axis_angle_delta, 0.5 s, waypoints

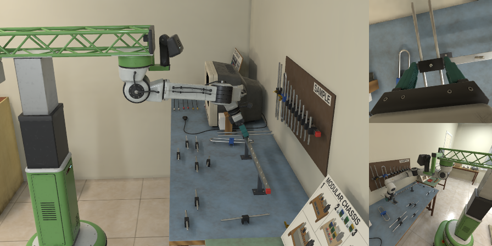R 851 372 127, 44 1 -90, 3 -100 0, 64. Base. Camera 540 -1680 978, -1 93 -36, 100 0 -2

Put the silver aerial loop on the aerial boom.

position: -0.2 0.1 0.7; rotation: 0.03 -0.22 -0.97 0.4; gripper: 7.0
base: 0.0 0.0 0.0
